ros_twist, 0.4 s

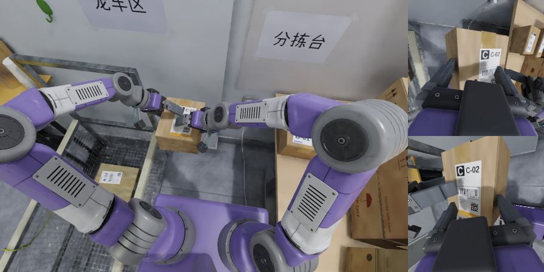R 386 105 937, 24 55 -80, 14 -83 -53, 94. L 433 195 936, 24 -51 -83, -16 -86 49, 94. Camera 32 9 1580, 45 6 -89, 14 -99 0

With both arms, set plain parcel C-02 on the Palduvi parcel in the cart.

right_twist: {linear: {x: 0.000, y: 0.000, z: -0.094}, angular: {x: 0.00, y: 0.00, z: 0.00}}
right_gripper: {position: 0.094}
left_twist: {linear: {x: 0.000, y: 0.001, z: -0.095}, angular: {x: 0.00, y: 0.00, z: 0.00}}
left_gripper: {position: 0.094}
